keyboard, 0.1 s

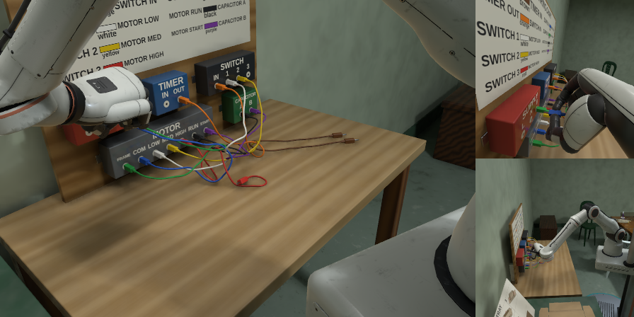R -248 310 742, -12 78 61, 71 -37 60, 0, tips 23 52 154, 26 79 157, 9 65 88, -14 62 79, -32 60 72. Base. Camera 497, -2 48 88, 100 4 0

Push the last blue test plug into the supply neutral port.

> a3 f8 w3 index 0 -1 -1
